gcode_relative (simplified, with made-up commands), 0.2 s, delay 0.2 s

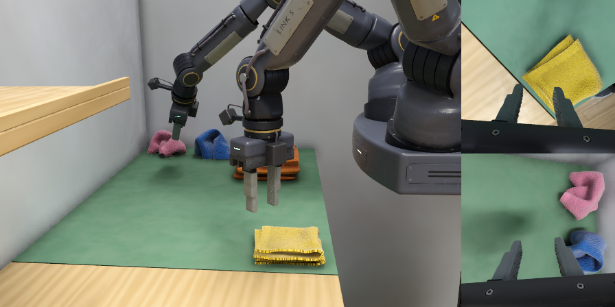R 654 -263 907, 27 -50 -82, -5 -86 51, 44. L 378 286 892, 1 0 -100, -71 -71 0, 40. Base. Camera 335 1107 1192, 11 -96 -25, -99 -11 -2

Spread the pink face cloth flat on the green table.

T1 G91 G1 X18.1 Y-22.2 Z-14.7 A-2.9 B-0.1 C1.6 S40.5
